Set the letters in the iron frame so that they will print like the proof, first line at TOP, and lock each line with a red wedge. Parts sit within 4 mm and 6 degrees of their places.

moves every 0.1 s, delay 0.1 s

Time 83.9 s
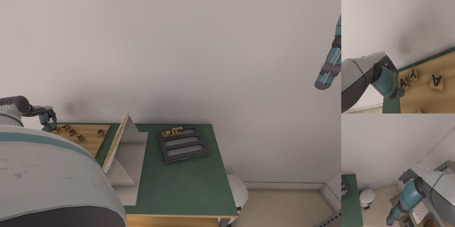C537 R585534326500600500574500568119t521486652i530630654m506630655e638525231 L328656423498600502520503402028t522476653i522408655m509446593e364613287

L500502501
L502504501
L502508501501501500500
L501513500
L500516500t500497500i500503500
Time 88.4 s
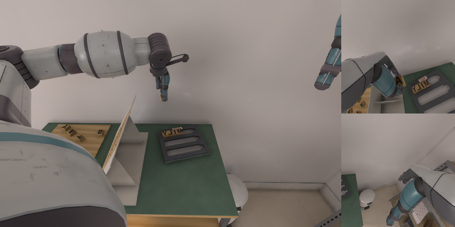C537 R585534326500600500574500567119t521486652i530630654m506630655e638525231 L497604414504599489523489403020t522470653i523415655m509444578e388546355

L537563508507499502500e545481525
L536564508507500502500
L536565508506500502500
L536563508505500502500
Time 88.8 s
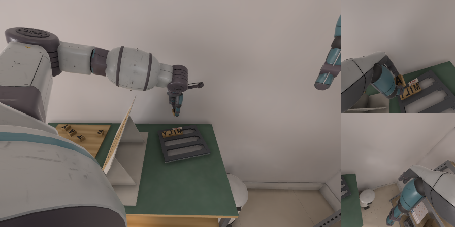C537 R585534326500600500574500567119t521486652i530630654m506630655e638525231 L511629417501600497523497403020t522470653i523415655m509444578e407537366

L534561507504500501500
L528554506503500500500e562497517
L519546504502500500500e550496511
L510531503e534497506
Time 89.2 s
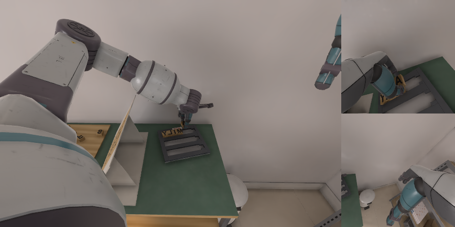C537 R585534326500600500574500567119t521486652i530630654m506630655e638524231 L523652420499600501524502403020t522470653i523415655m509444578e432534374

L503520501e519500503
L499512500e509501502
Le503502501
hold
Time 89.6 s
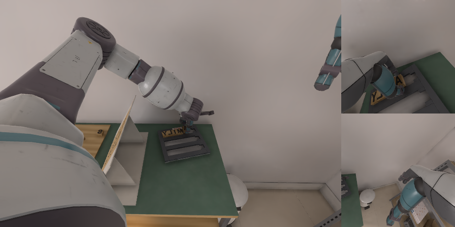C537 R585534326500600500574500567119t521486652i530630654m506630655e638525231 L525660420499600502524502403020t522470653i523415655m509444578e443534377

hold
hold
L498502499500499500500
L496505498500498500500t501490498i501510498
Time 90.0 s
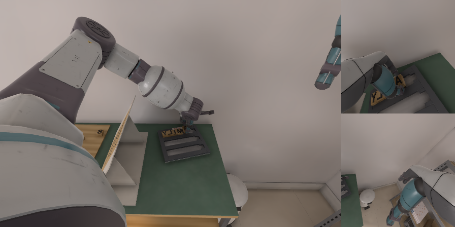C537 R585534326500600500574500568119t521486652i530630654m506630655e638525231 L525659420499600502524502403020t522470653i523415655m509444578e443534377

L496506498t500497499i500503499e502498500
L497505499t500501500i500499500e505496500
L498502500e504496500
L498502499t500501500
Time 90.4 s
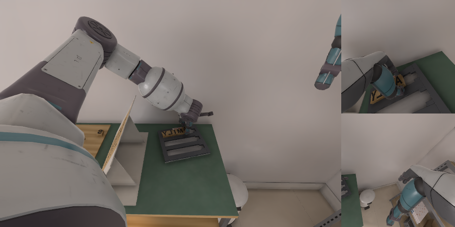C537 R585534326500600500574500568119t521486652i530630654m506630655e638525231 L524662420499600502525502403022t522471653i522413655m509444578e444534377

Li500499500
Lt500503500i500497500
Lt500505500i499495500m500501504
Lt500504500m500502509
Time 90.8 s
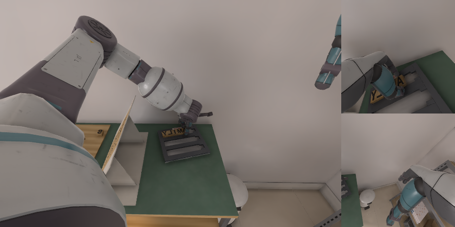C537 R585534326500600500574500568119t521486652i530630654m506630655e638525231 L523662420499600502525502403025t522473653i522411655m509444578e444533377

Lt500501500m500502509
L500496500m500500509
L500488500500501500500
L494474502501505500500m500500504
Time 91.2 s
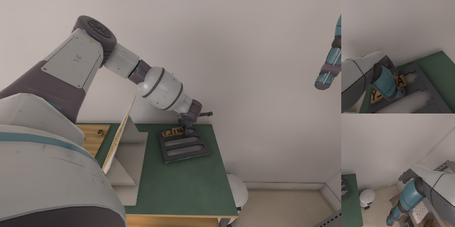C537 R585534326500600500574500568119t521486652i530630654m506630655e638525231 L523661420499600502525502403028t521476653i522408655m509446590e443533377

L482461505501511500500
L471454508501516499500
L465457508501518498500
L464462508502518497500
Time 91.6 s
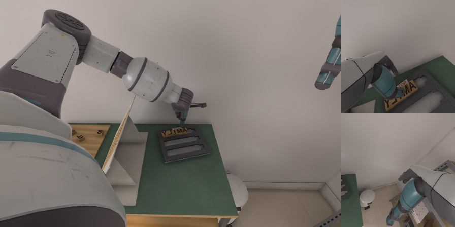C537 R585534326500600500574500568119t521486652i530630654m506630655e638525231 L516645422500600504509504400028t521475653i522408655m509446592e427529373

L467467508504517497500
L470471508505515497500
L473473507505514497500
L473473507505514497500e445562460
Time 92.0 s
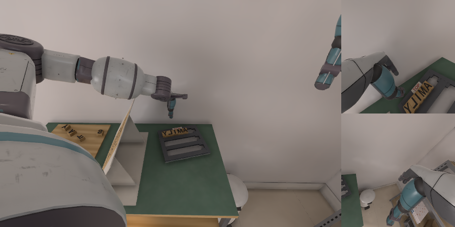C537 R585534326500600500574500568119t521486652i530630654m506630655e638525231 L503632425505600509487509401028t521475653i522408655m509446592e396540360

L469469507506515497500e451559456
L464466508507516497500e456553453
L459462510508518497500
L455456511509521497500
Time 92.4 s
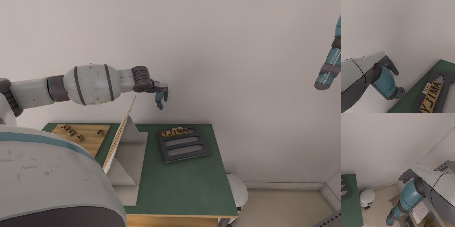C537 R585534326500600500574500568119t521486652i530630654m506630655e638525231 L491619428511598515466518408028t521475653i522408655m509446592e376563342

L451454511510523498500
L448455509510524499500
L446459505508523501500
L443465500506523503500
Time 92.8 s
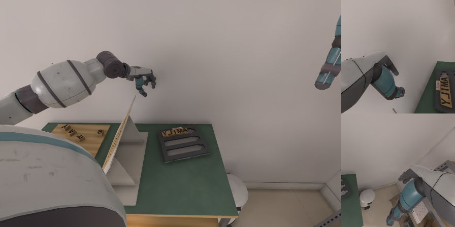C537 R585534326500600500574500568119t521486652i530630654m506630655e638525231 L472601432519595524440530426028t521475653i522408655m509446592e365578325

L440475494505523504500
L437490488504524505500e491515476
L436507484504524506500e490511475
L438522482503524507500e492507480
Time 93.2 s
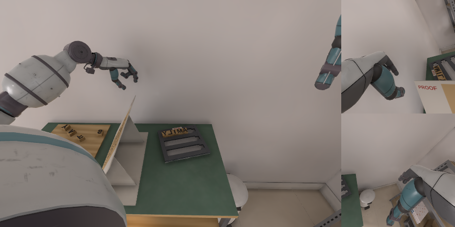C537 R585534326500600500574500568119t521486652i530630654m506630655e638525231 L448593429521595525418531451028t521475653i522408655m509446592e361585314

L442534483501524507500e495507485
L446542485499524509500e498504493
L449546486497524510500e499498500
L451547487496525511500e500492506
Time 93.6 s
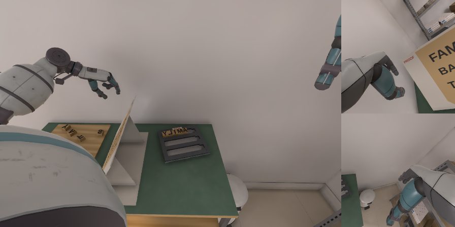C537 R585534326500600500574500568119t521486652i530630654m506630655e638525231 L425606422519596521405523481028t521475653i522408655m509446592e359589307

L451547487494525511500e501487512
L451546487494525511500e502485515
L450548486493525511500e502482516
L451547486493525510500
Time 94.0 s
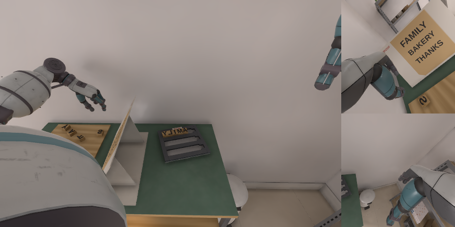C537 R585534326500600500574500568119t521486652i530630654m506630655e638525231 L405625416512599511402511514028t521475653i522408655m509446592e359586309

L451547486493525509500
L451546487494524508500
L454543487496523506500e506485519
L460538489497519504500e507490516
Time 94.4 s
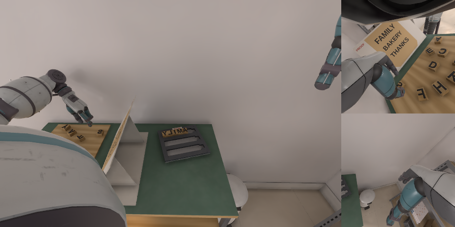C537 R585534326500600500574500568119t521486652i530630654m506630655e638525231 L385644410505600501411504545028t522475653i522408655m509446592e360581316

L469531491498515503500e506493512
L482522495499509503500
L491515497499505503500
L498506500
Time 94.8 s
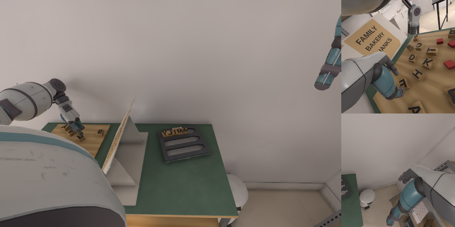C537 R585534326500600500574500567119t521486652i530630654m506630655e638525231 L374655406503600498420503561028t522475653i522408655m509446592e363579320

hold
hold
hold
L501504500
L503508500
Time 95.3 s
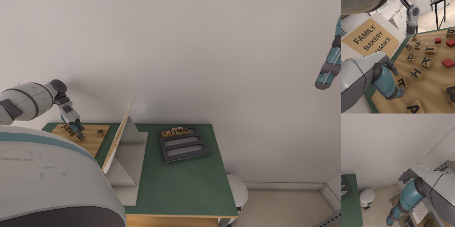C537 R585534326500600500574500568119t521486652i530630654m506630655e638525231 L373656406501600498421502561028t521475653i522408655m509446592e363579321

L503513500501501500500
L501515500t500499500i500503500
L500515500500500500500t500496500i501506500
L500512500i501506500
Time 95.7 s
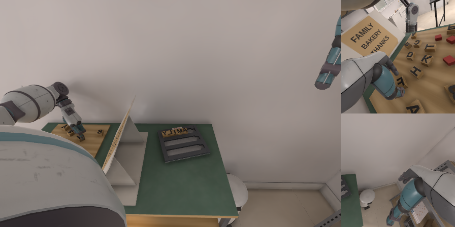C537 R585534326500600500574500568119t521486652i530630654m506630655e638525231 L374660406501600499422502562027t522475653i522408655m509446592e364580322

Lt500496500i501506500
L500502500t500497500
Lt500496500i500506499
Lt501485497i502516496m500500497
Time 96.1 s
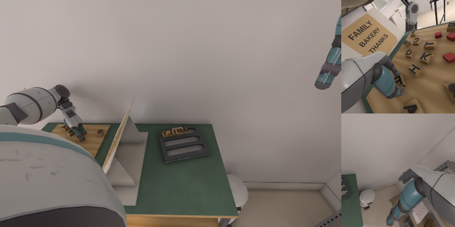C537 R585534326500600500574500568119t521486652i530630654m506630655e638525231 L374663406501600498421502562021t522472653i523414655m509446592e364581322

Lt502476494i504524493m500501496
L500496500t502480495i503519495m500500496
L500488500i503519495m500500496
L505475501500496500500t501483496i502518495m500500496e493492492
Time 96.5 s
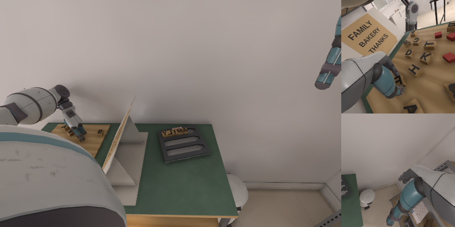C537 R585534326500600500574500568119t521486652i530630654m506630655e638525231 L374663406501600498421502562018t522470653i523416655m509447589e364581322

L515462503500490500500t501484497i502517496m500500496
L529454506500485500500t501485497i502516496m500500496
L541453508500480500500t501486497i502515497m500500496
L550456511500478499500t501487497i502514497m500500496e494502488
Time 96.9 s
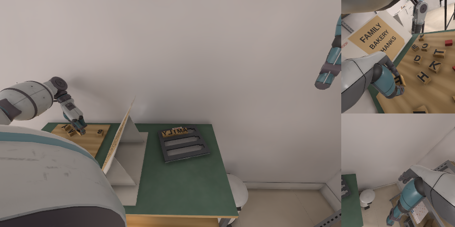C537 R585534326500600500574500568119t521486652i530630654m506630655e638525231 L380650408501600499415501552019t521471653i523416655m509446583e361579318

L553458512499476499500i502513497m500499497
L554458512499476499500t501489498i502512497
L553458511500476499500t501490498i501511497m500498499
L554457512501477499500i501510498e499501498
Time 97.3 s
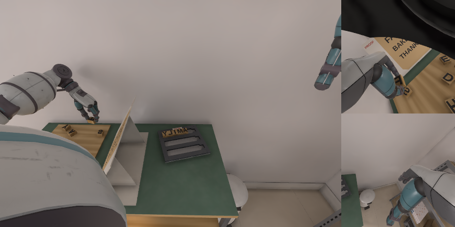C537 R585535326500600500574500568119t521486652i530630654m506630655e638525231 L401633412500600499403501523020t521471653i523416655m509445579e360580315

L554457512501477498500e499496501
L554458512500476498500t501488498i501511498e501493506
L554458512500476498500e502493507
L555458511500476499500e503490510
